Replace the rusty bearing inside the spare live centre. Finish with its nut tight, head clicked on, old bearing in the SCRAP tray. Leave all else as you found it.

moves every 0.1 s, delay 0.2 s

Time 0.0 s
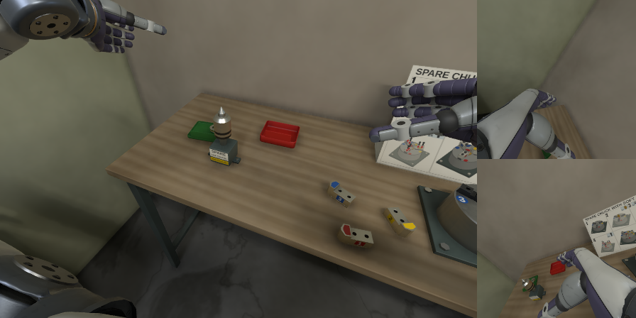C543 R546534311428542556561499579096t515488623i521606624m504606625r487607622l472604602e627567247 L449524377560539570579488439096t515512623i521394624m504394625r487393622l472396602e373537295

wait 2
Li501500500r500511501l500502501
Li502500500m501500500r500542494l502524507
Li502500500m502500500r502563467l506554496
Lr503550448l507561468
Ll505538455
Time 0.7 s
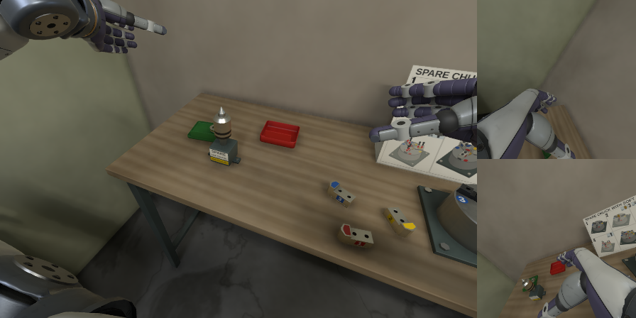C543 R546534311428542556561499579096t515488623i521606624m504606625r487607622l472604602e627567247 L449524377560539570579488439096t515512623i522395624m505394625r487424620l473411608e373537295

Ll501511465
Ll500500486
Lr500500495l501500495
L500501500l501499497
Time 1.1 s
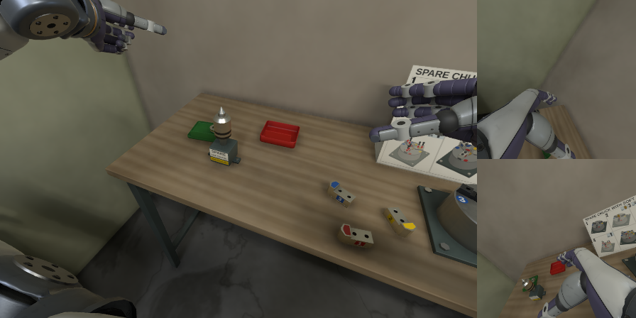C543 R546534311428542556561499579096t515488623i521606624m504606625r487607622l472604602e627567247 L449524377560539570579488439096t515512623i523394624m506394625r490460571l478462564e373537295

L498505501r500500498l501500498
L496513503499500501500r500500499l500499499
L495522505498500502500e499515502
L497529507497500503500
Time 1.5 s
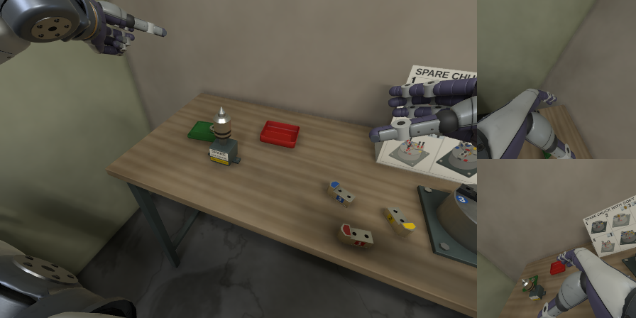C543 R546534311428542556561499579096t515488623i521606624m504606625r487607622l472604602e627567247 L448526378560539570579488439096t515512623i523394624m506394625r490460567l479462560e372539296

L500535506497501504500
L505541505496502505500
Re500499500 L512543505496504505500e505528511
L520544502497506506500e509527514
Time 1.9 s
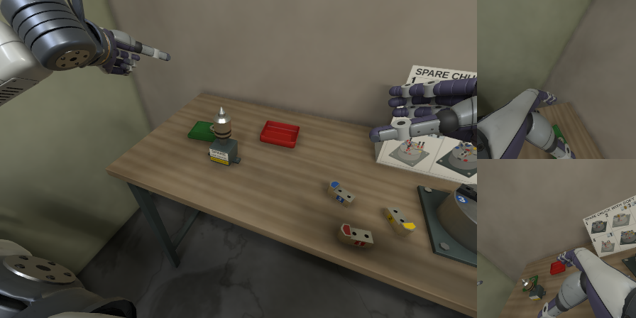C543 R546534311428542556561499579096t515488623i521606624m504606625r487607622l472604602e627567247 L448539380559545567578489439096t515512623i523394624m506394625r490460566l479461560e372548298

L528539499498508506500e511530517
L532536496498508507500e513528519
L535531495499509507500e517525521
L534524493500509506500e515520518
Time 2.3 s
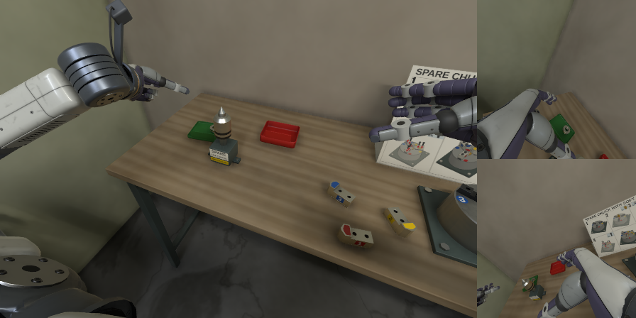C543 R546534311428542556561499579096t515488623i521606624m504606625r487607622l472604602e627567247 L457557380560553560573493432096t515512623i523394624m506394625r490460566l479461560e375561304

L530519493500508505500e513515515
L523513493500506504500e511510512
L515508495500504502500
L508503497
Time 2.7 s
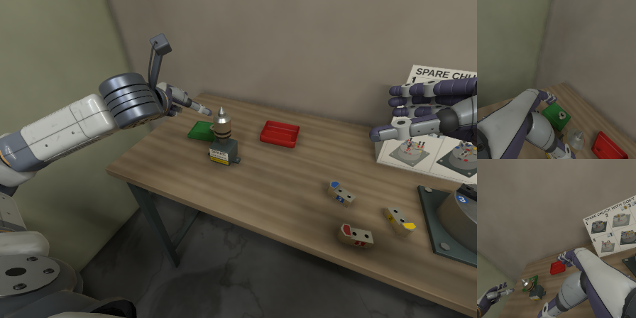C543 R546534311428542556561499579096t515488623i521606624m504606625r487607622l472604602e627567247 L470567377562558552565499424096t515512623i523394624m506394625r490460566l479461560e382569311

L502501499500501500500
hold
hold
hold
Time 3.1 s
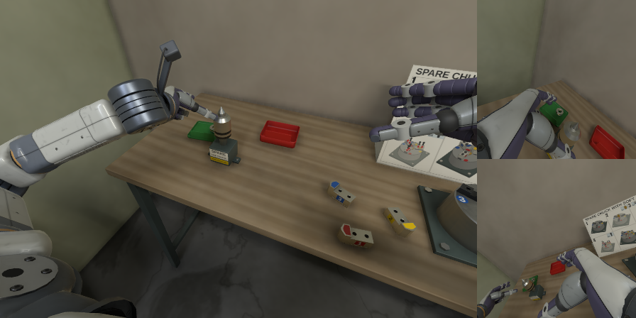C543 R546534311428542556561499579096t515488623i521606624m504606625r487607622l472604602e627567247 L473568376563559551563500422096t515512623i523394624m506394625r490460566l479461560e384571314

L505508504t500495501i500505501m500505500
L510515508t500489501i500511501m500511500
L514521510t500492501i501507501m500512500
L515522511t500489500i501509500m500512500
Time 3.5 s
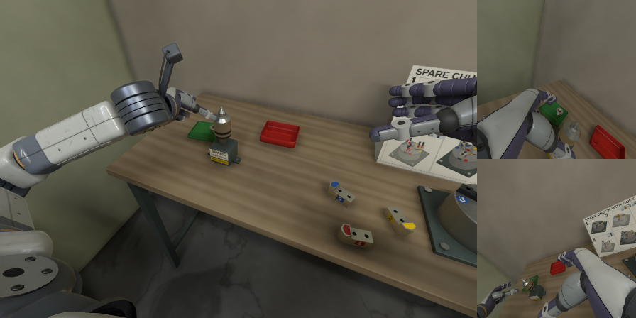C543 R546534311428542556561499579096t515488623i521606624m504606625r487607622l472604602e627567247 L474570377563559551563500422096t515509624i523398625m506397625r490460566l479461560e385572314

L515521510t500493501i500503500m500502500l500500499
L513520509t500481501i499510501m500507500r500500497l500500498
L510517508t500499500i500501500m500501500r500499500l500500499
L509515507t501487499i500506500m500508499r500499499l500500499
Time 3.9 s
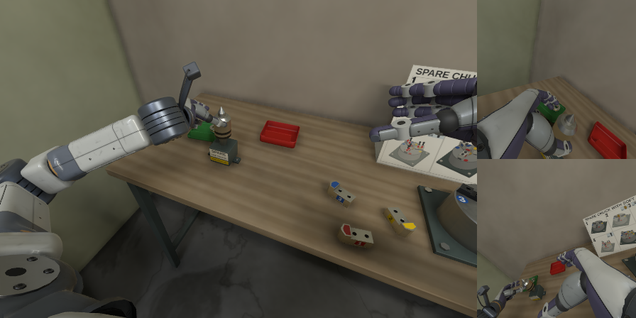C543 R546534311428542556561499579096t515488623i521606624m504606625r487607622l472604602e627567247 L481579381563559551563500422074t515497625i524408626m506408625r490460566l479461560e391580317

L508513506t500505499i500500499m501500500r500500501l500500501
L507511505t500493499i500503500m500505500r500500499l501500500
L504507503t499507500i500499500m500498501r500500501l500500501
Lm500498500e500498501
